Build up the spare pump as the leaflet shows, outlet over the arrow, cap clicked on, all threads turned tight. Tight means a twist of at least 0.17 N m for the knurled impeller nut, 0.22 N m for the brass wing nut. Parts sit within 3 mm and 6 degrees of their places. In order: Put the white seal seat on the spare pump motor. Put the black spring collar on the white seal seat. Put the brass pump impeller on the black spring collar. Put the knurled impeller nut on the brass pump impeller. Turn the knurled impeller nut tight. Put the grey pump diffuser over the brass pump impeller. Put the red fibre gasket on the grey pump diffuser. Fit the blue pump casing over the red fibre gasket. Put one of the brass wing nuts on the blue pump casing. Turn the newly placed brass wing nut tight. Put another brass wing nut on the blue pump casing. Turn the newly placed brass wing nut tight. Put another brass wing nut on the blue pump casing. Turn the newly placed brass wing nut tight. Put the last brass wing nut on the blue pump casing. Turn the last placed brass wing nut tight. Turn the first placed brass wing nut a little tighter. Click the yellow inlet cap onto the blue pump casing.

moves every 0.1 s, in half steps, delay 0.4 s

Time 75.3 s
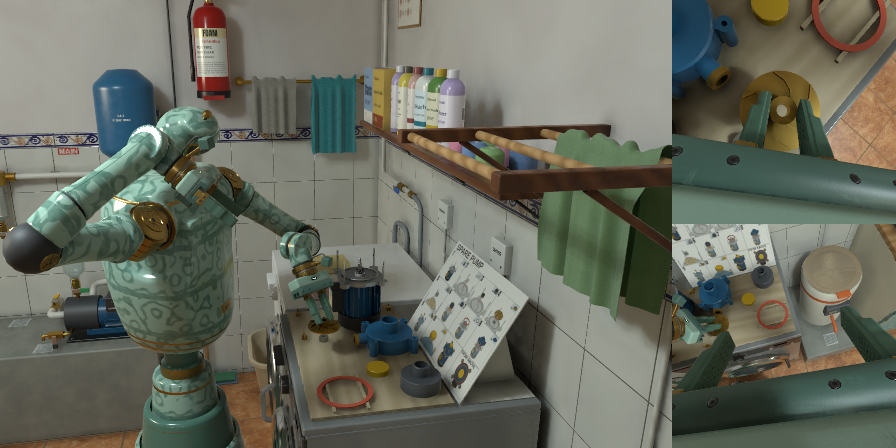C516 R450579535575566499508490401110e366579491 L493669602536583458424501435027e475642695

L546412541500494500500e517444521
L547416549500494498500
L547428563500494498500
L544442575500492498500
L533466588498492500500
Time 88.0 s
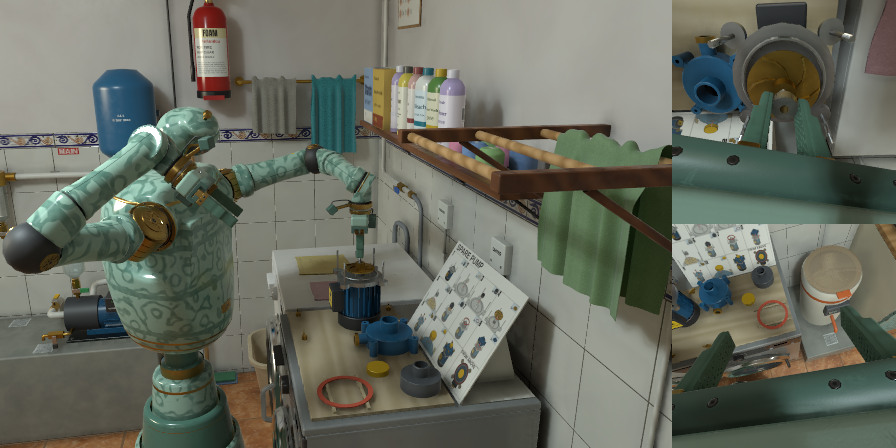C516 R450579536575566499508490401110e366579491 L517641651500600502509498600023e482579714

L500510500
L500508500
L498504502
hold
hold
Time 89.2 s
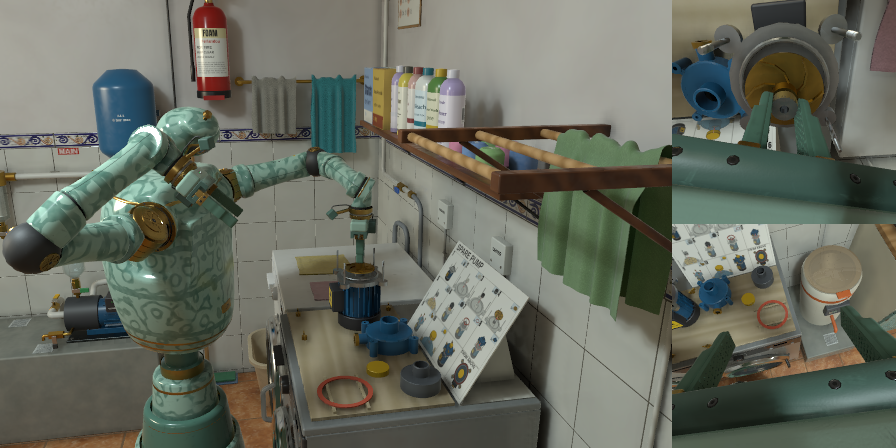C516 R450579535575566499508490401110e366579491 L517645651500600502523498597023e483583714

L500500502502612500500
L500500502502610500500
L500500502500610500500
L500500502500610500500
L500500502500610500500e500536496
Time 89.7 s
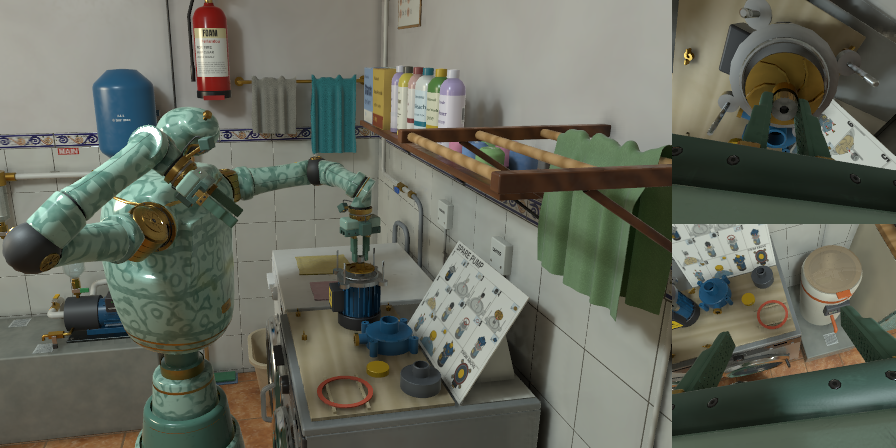C516 R450579535575566499508490401110e365579491 L517645650500600501596500528023e484590714

L500500502500612500500
L502500502500610498500
L502500502500610498500
L502500502500612500500
L502500502500610500500
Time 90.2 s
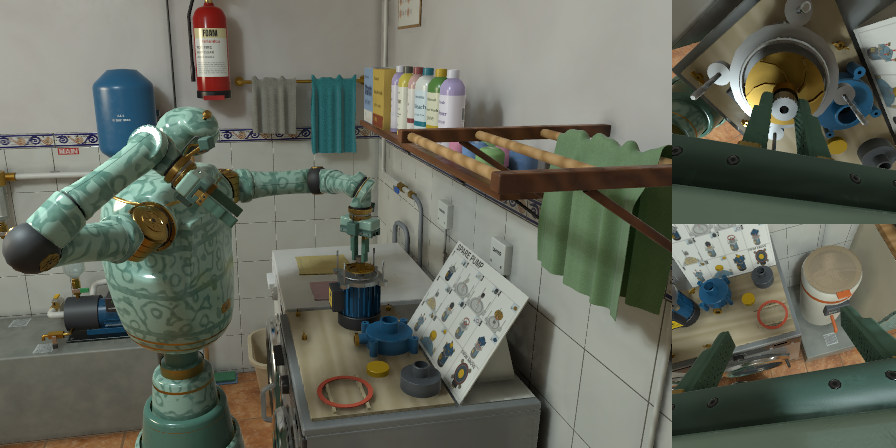C516 R450579535575566499508490401110e366579491 L516645650499600502572502431023e484599714

L502500500500610500500e499534488
L502500500500610498500
L500500500500610498500e498522492
L500500500500612500500e500506498
L500500500500610500500
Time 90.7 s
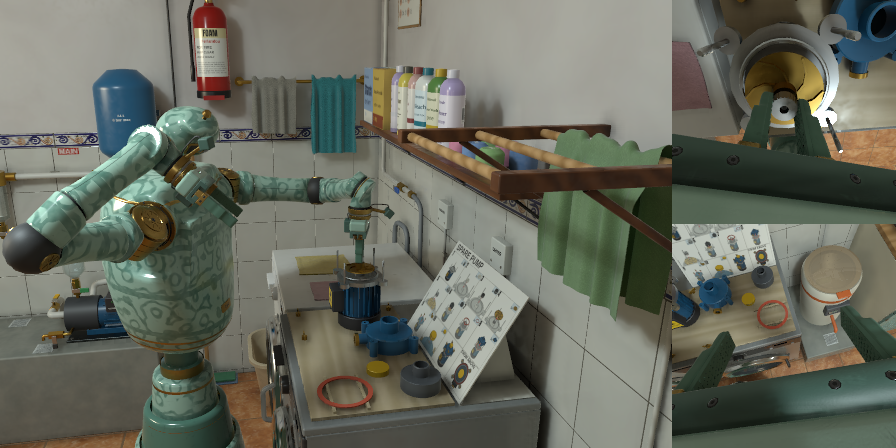C516 R449579535575566499508490401110e366579491 L516645650499600502475501403023e484606712

L500500500500610500500
L500500500500612500500
L500500500500602500500
L500500500500564500500
L498500500500522500500
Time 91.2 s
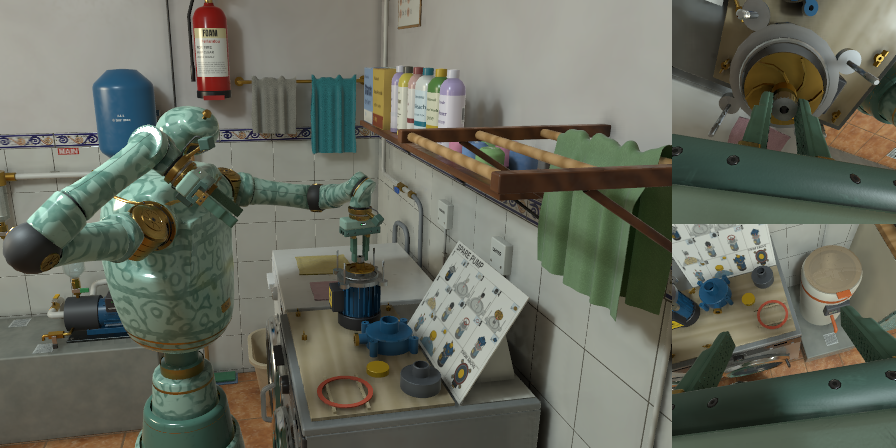C516 R450579536575566499508490401110e366579491 L517645650500600502403500474023e484612710

hold
hold
L500500500500500500510
L500500502500492500500
L498498500500454500500
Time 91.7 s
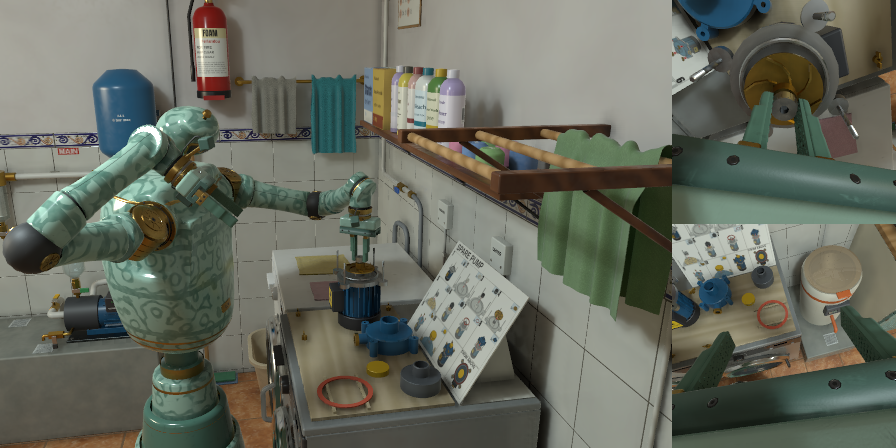C516 R450579535575566499508490401110e366579491 L517645650500600501410499543023e483617708

L498494500500414500500
L500494500500396500500e503472512
L500498500500392500500
L500500500500392500500
L500498500498394498500
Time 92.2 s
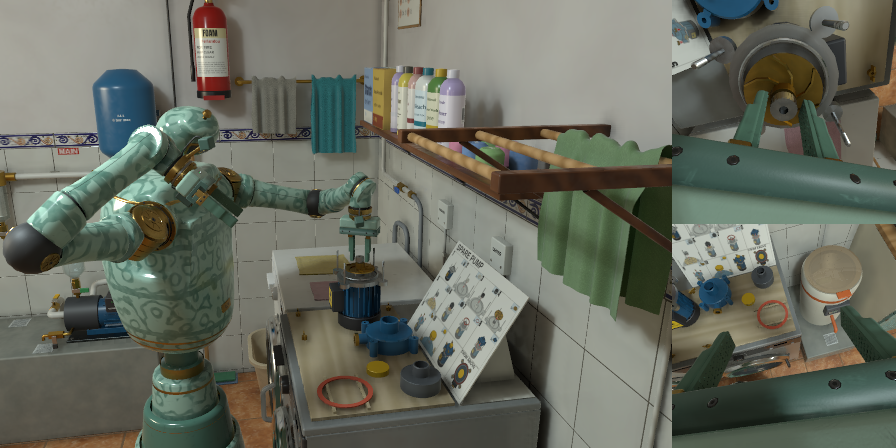C516 R450579536575566499508490401110e366579491 L517645650500600502402499521033e483616708

L498498500498394498500
L498498500500392500500
L500498498500392500500
L500498500500394500500
L500498500498394500500
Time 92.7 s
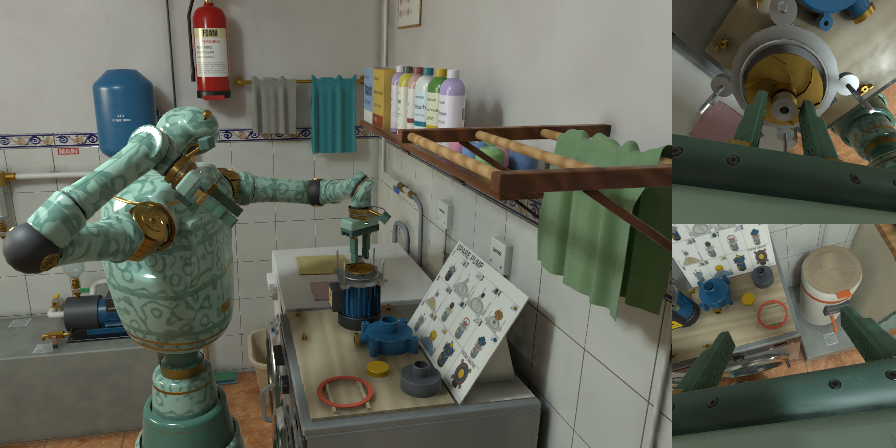C516 R450579535575566499508490401110e366579491 L517645650500600502432501427033e484607712

L498498500498392500500
L498498500500392500500e500480500
L500498500500394500500
L500500500500394500500
L498500500500392500500
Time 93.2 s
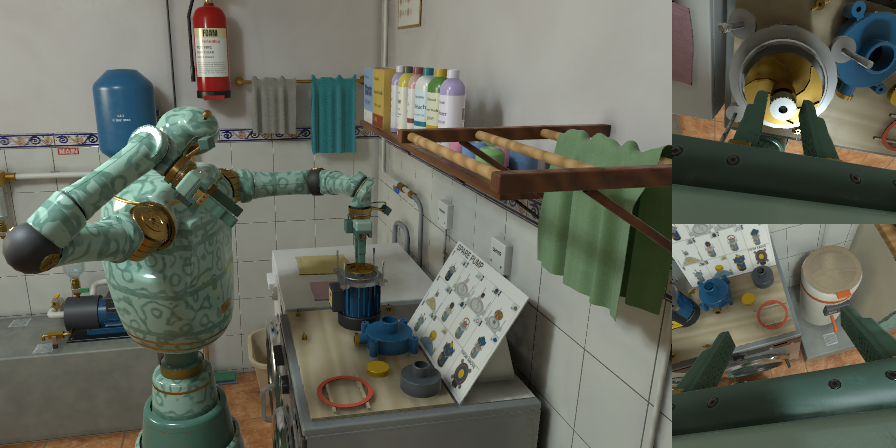C516 R450579536575566499508490401110e366579491 L517645650500600501527501404033e484598714

L498498500498394500500
L500498500498394500500
L500500500500392500500
L498500500500392500500
L498498500500394500500
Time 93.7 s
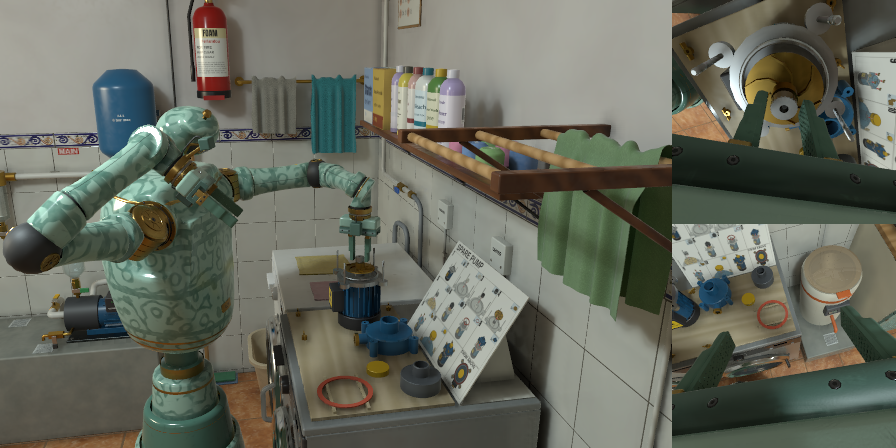C516 R450579536575566499508490401110e366579491 L517645650500600502596501473033e484592714

L500498500500394500500
L500498500498392500500
L498498500498392500500
L498500500500394500500
L500500500500402500479
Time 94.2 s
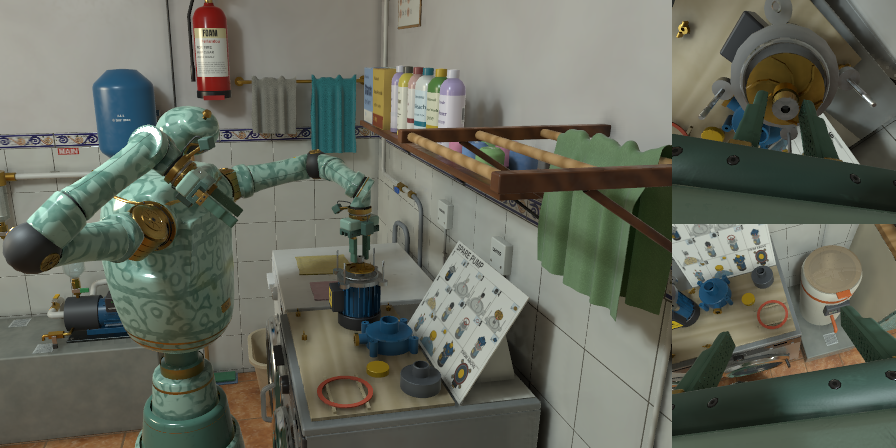C516 R450579536575566499508490401110e366579491 L517645650500600502573498568033e483584714

L502498502500438500500
L502496506500484500500
L500496502500542500500
L500496502500588500500
L500496502500606500500
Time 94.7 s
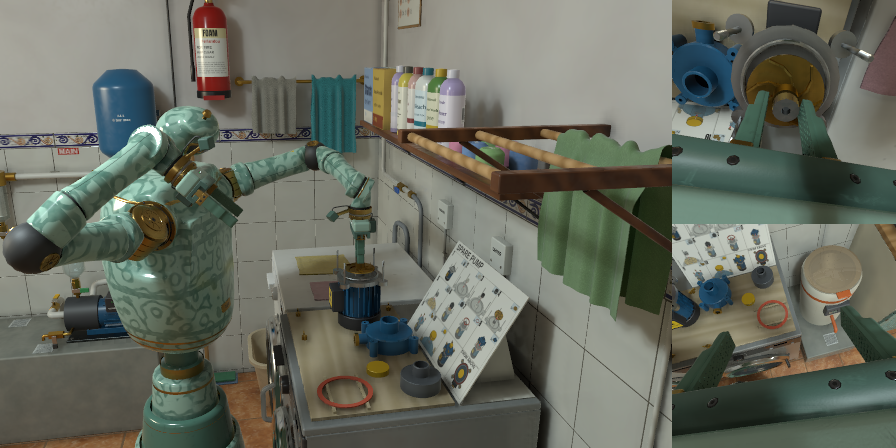C516 R450579536575566499508490401110e366579491 L517645651500600502486498599024e482577712

L500496502500608500500
L500496502500608500500
L500496502500608500500
L500496502500608500500
L500498502500608500500
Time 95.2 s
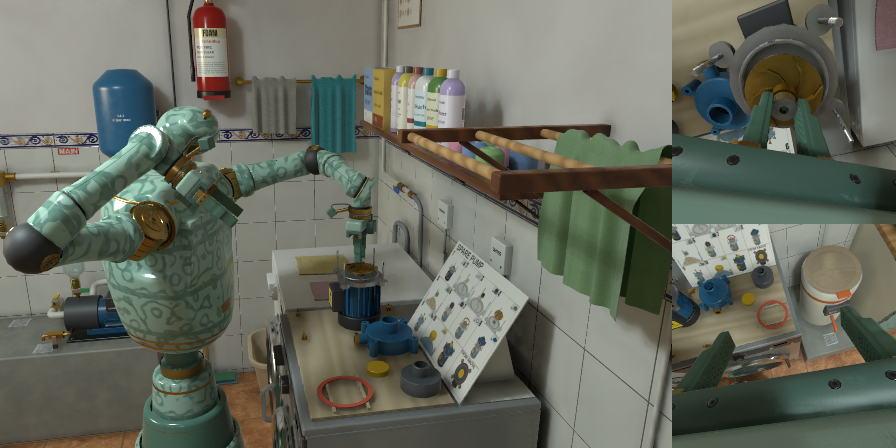C516 R450579535575566499508490401110e366579491 L517645651500600502545498589023e483580713

L500498502500608498500
L500498502500608498500
L500498502502608500500
L500498502502608500500
L500498500500608498500
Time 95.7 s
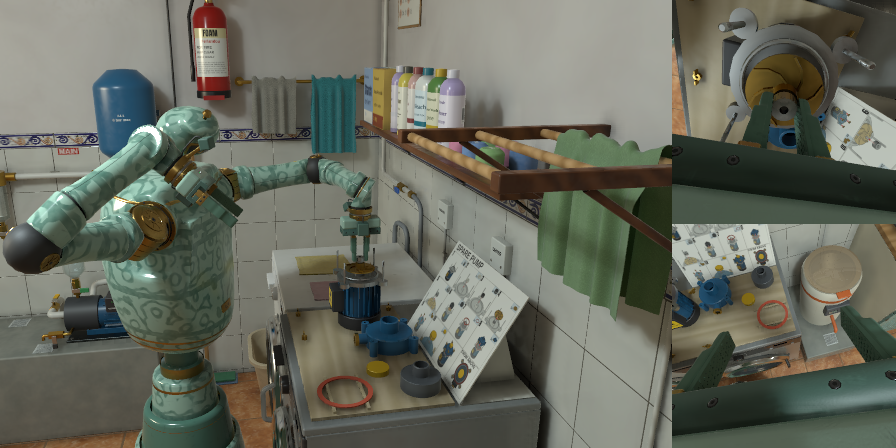C516 R450579535575566499508490401110e366579491 L517645651499600501600500508023e483588714

L500498500500608500500
L500498502500608500500
L500498502500608500500
L500498502500606500500
L500498502500606500500
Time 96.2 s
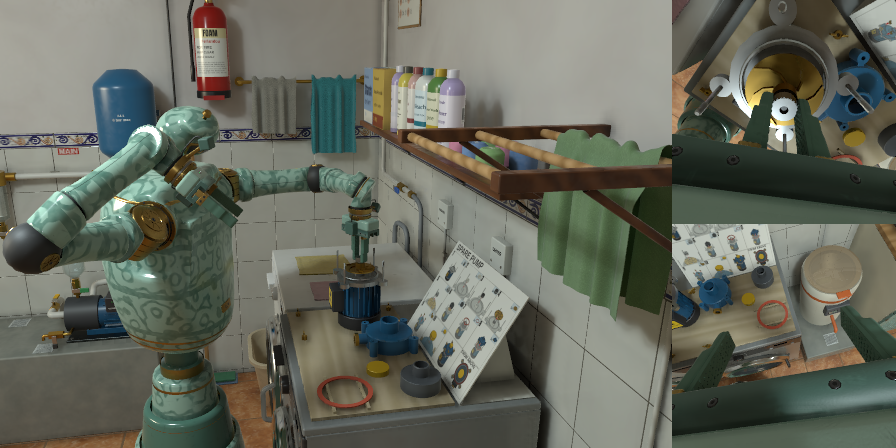C516 R450579535575566499508490401110e366579491 L517645650500600502558502419023e484596714

L500498502500608500500
L500498502500608500500
L500498502500608500500
L500498502500608500500
L500498502500608500500
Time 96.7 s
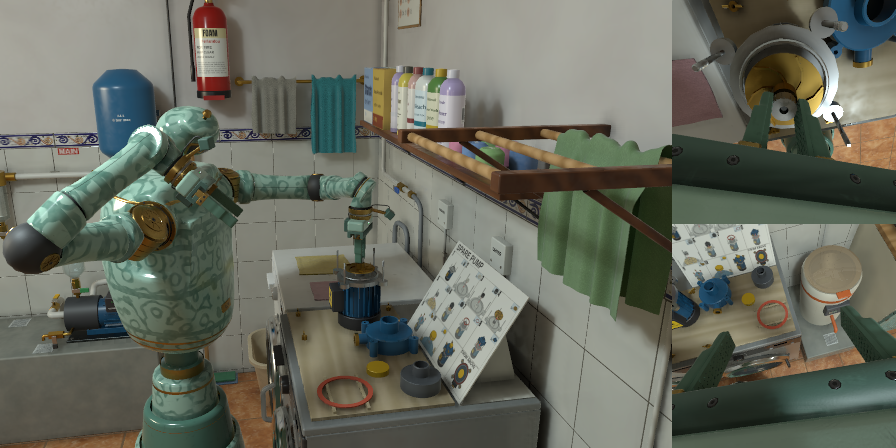C516 R450579535575566499508490401110e366579491 L517645650499600502460501408023e484603713

L500498502500608500500
L500498502500608500500e497534486
L500498502500600500500
L500498502500562500500
hold
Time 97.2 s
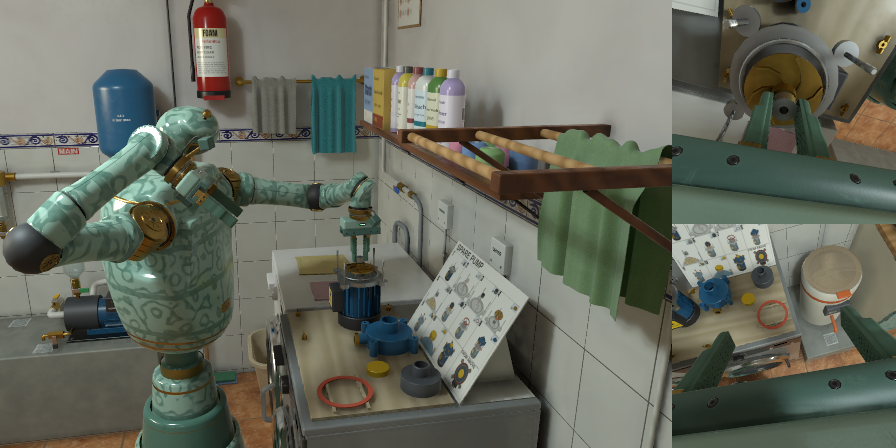C516 R450579535575566499508490401110e366579491 L517645650499600502401500487023e484611710

hold
hold
L500500502500500500511
L500500502500492500500
L500500502500454500500
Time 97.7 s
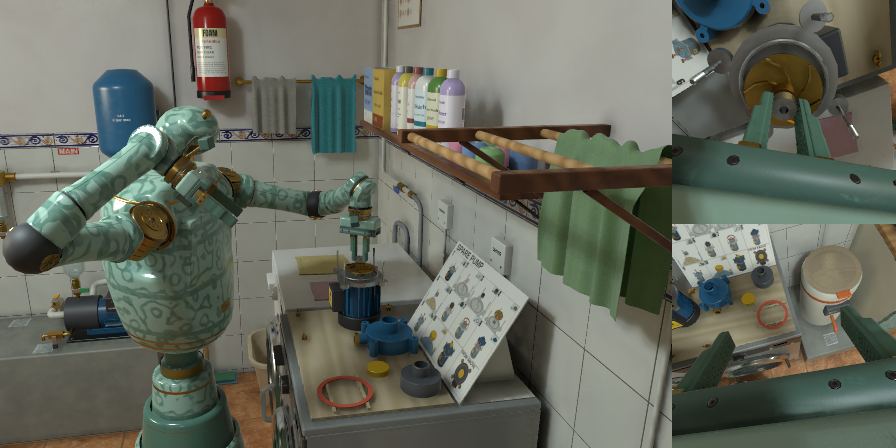C516 R450579535575566499508490401110e366579491 L517645650500600502410499544023e483617708

L498498500500414500500
L498498498500396498500
L498498498500392498500e501474512
L498498500498392500500
L500498500498392500500
L500498500500392500500
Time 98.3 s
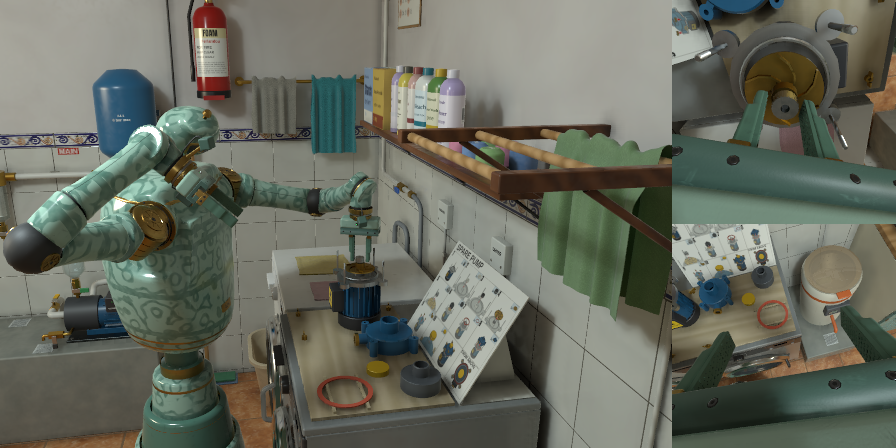C516 R450579536575566499508490401110e366579491 L517645650500600502401499512034e484614709

L498498500500394500500
L498498500498394500500
L500498500498394500500
L500498500500392500500
L498500500500392500500
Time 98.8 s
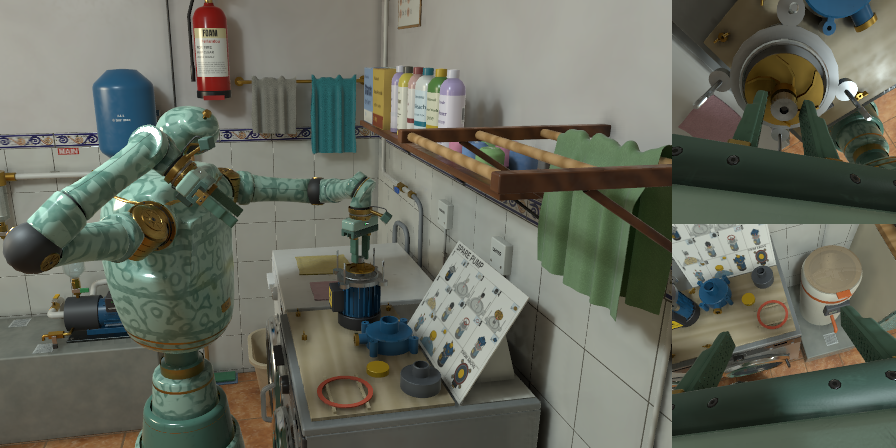C516 R450579536575566499508490401110e366579491 L517645650500600502439501421034e484605712

L498500500500394500500
L500498500500394500500
L500498500500392500500e500480500
L498498500500392500500
L498500500500394500500
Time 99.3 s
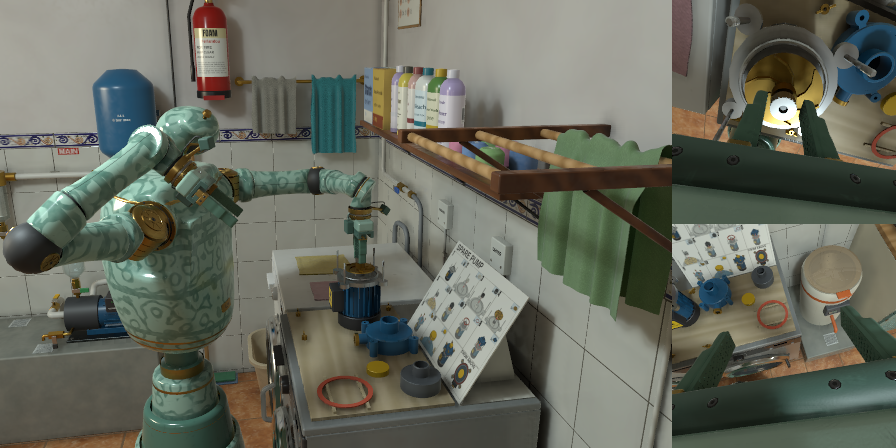C516 R450579536575566499508490401110e366579491 L517645650500600502536502407034e484597714

L500498500498394500500
L500498500498392500500
L498498500500392500500
L498500500500394500500
L500500500500394500500
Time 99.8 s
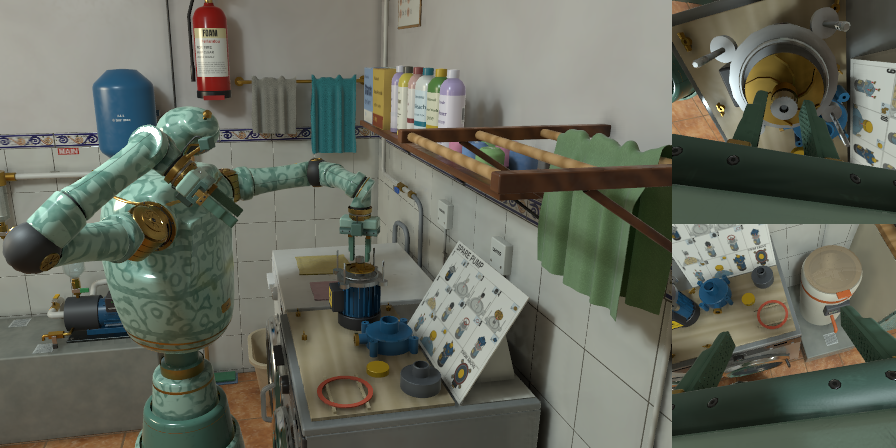C516 R450579536575566499508490401110e366579491 L517645650500600502598500482034e484590714

L500498500500392500500
L500498500498392500500
L498498500498392500500
L498498500500400500478
L500498502500438500500
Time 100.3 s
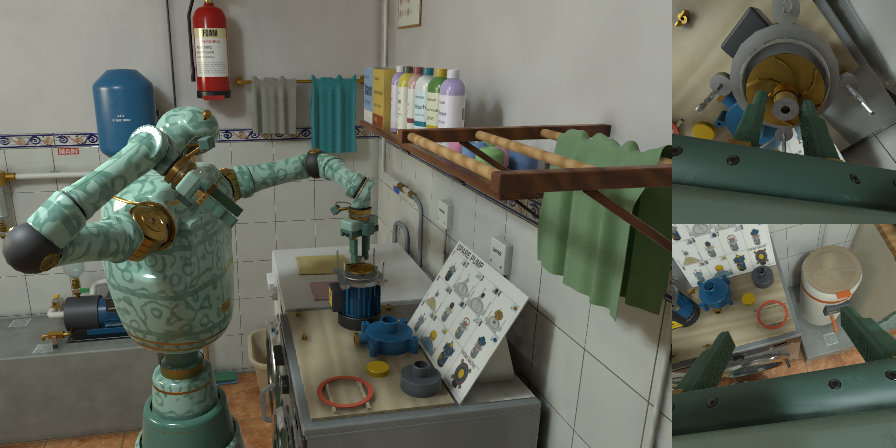C516 R450579535575566499508490401110e366579491 L517645650500600502566499575034e483583713

L502498502498486500500
L502498502500542500500
L502498502500586500500
L502498502500606500500
L502498502500610500500
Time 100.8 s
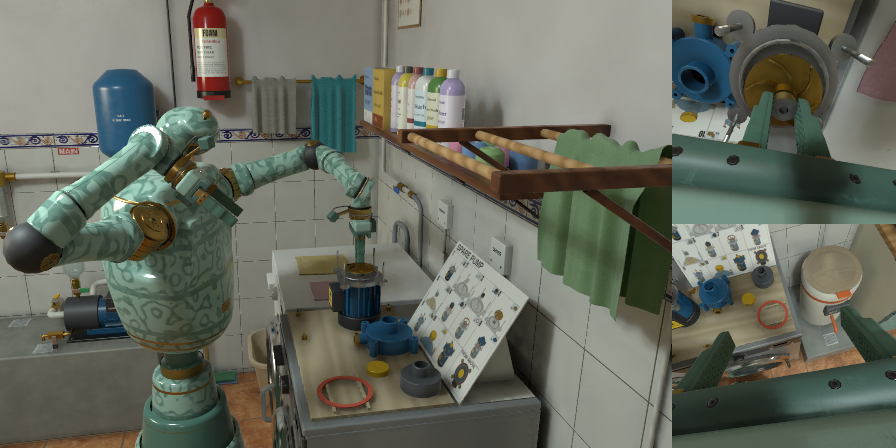C516 R450579536575566499508490401110e366579491 L517645651500600502484498599023e482576712

L502498502500610500500
L502498502500610500500
L500498502500610500500
L500498500500610500500
L500498500500608500500
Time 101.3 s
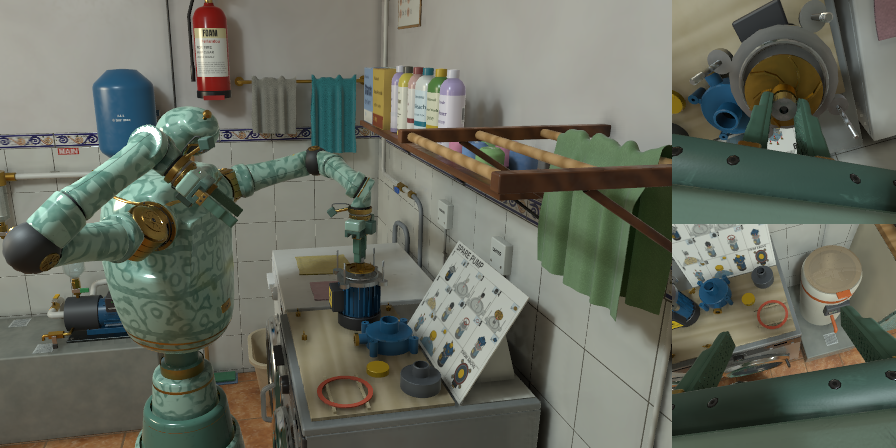C516 R450579535575566499508490401110e366579491 L517645651500600502553499585023e483582714

L500498500500608498500
L500498502500608498500
L500498502500608500500
L500498500502608500500
L500498500500608498500
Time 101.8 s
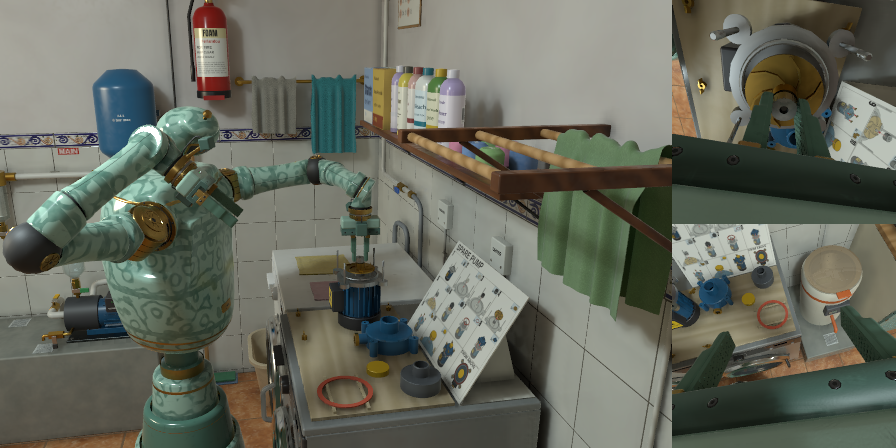C516 R450579536575566499508490401110e366579491 L517645651499600501600501497023e484590714

L500498500500608500500
L500498502500606500500
L500498502500606500500
L500498502500608500500
L500498502500608500500
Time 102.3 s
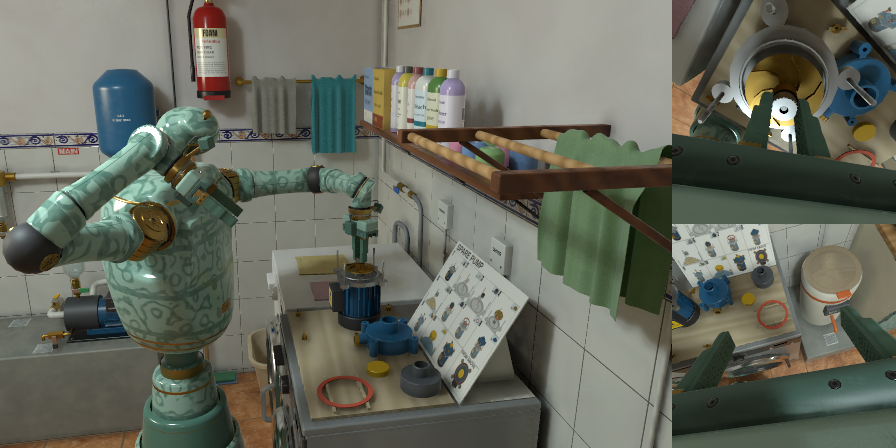C516 R450579536575566499508490401110e366579491 L517645650500600502549501413023e484597714

L500498502500608500500
L500500502500608500500
L500500502500608500500
L500500502500608500500
L500500502500606500500
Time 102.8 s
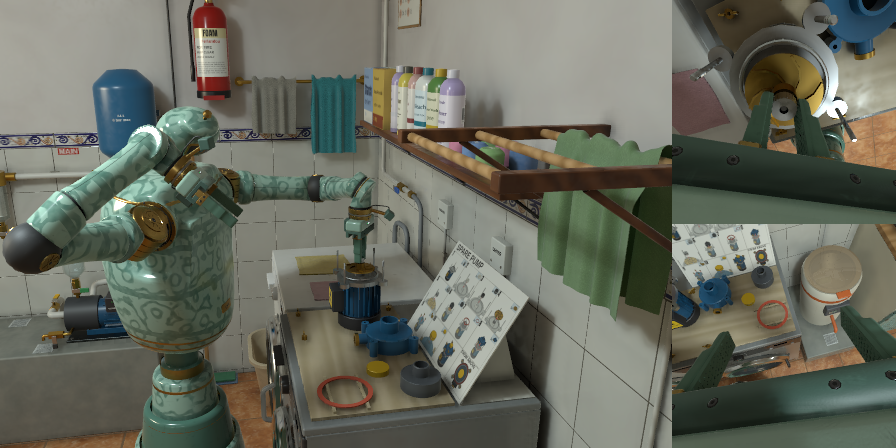C516 R450579535575566499508490401110e366579491 L517645650500600502451501413023e484605713

L500500502500606500500e497534486
L500500502500600500500
L500500502500562500500
L500500502500522500500
hold
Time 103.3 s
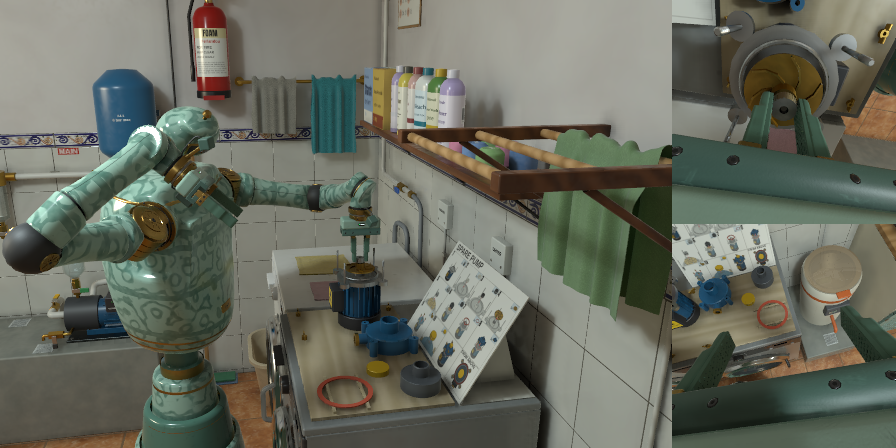C516 R450579535575566499508490401110e366579491 L517645650500600501400500497023e484612710

hold
L500500502500498500511
hold
hold
hold
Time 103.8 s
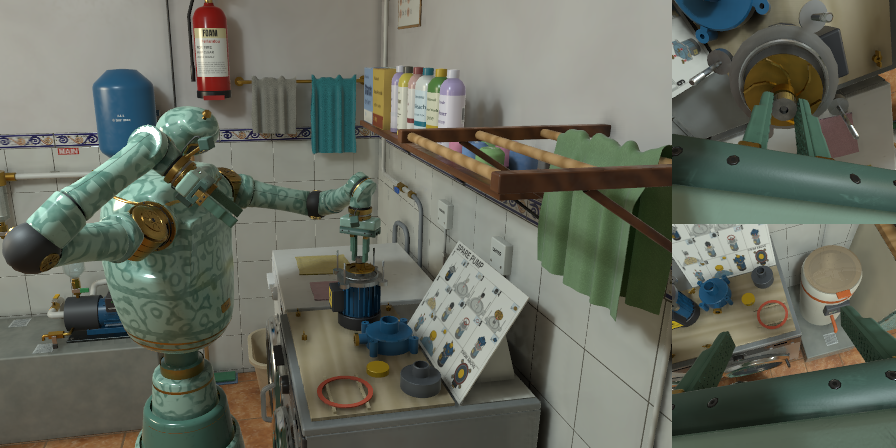C516 R450579535575566499508490401110e366579491 L517645650500600501410499544023e483616708

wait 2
L498500500500492500500
L498500500500454500500
L498498500500414500500
L500498500500396500500
L500498500500392498500e501474510
L500498500500392498500
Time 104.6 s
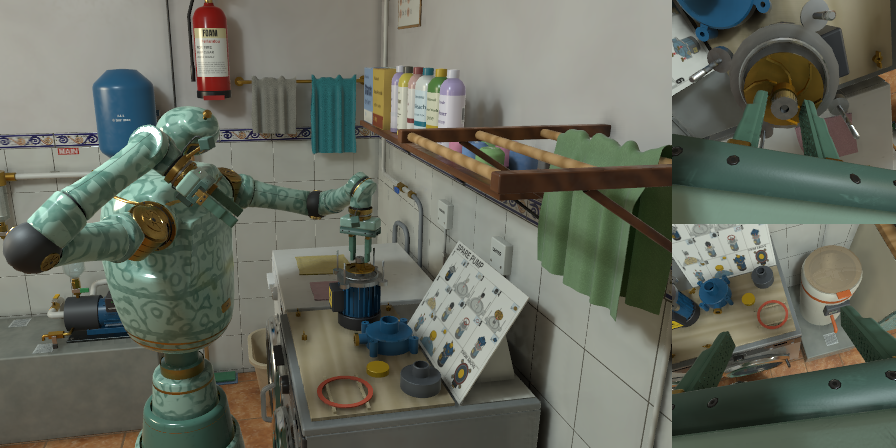C516 R450579536575566499508490401110e366579491 L517645650500600501409499542034e483616708

L498498500498394500500
L498498500498394500500
L500500500500392500500
L500500500500392500500
L498498500498394500500
